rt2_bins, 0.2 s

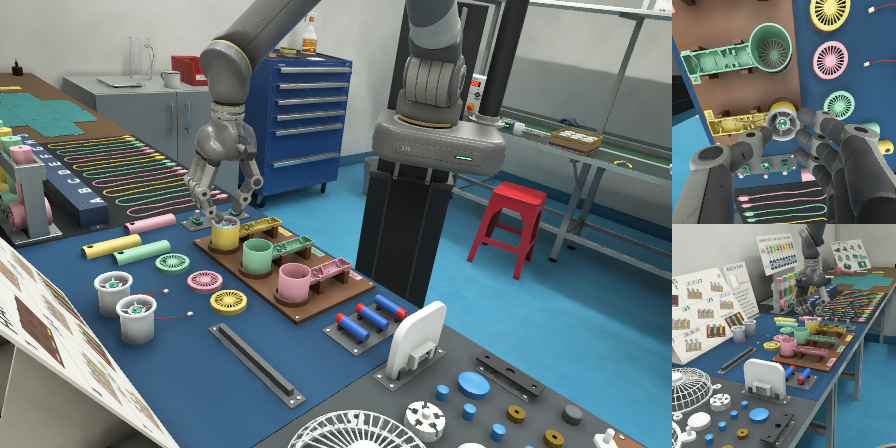R 356 -370 104, 0 0 -100, 68 -73 0, 30, tips 0 -28 175, 30 25 178, 0 25 178, -30 26 178. Base. Camera 1206 -52 502, -90 -10 -42, -16 98 12

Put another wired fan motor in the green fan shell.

0 146 122 129 128 128 131 181 128 120 128 128 137 128 128 137 129 128 137 128 128 128 128
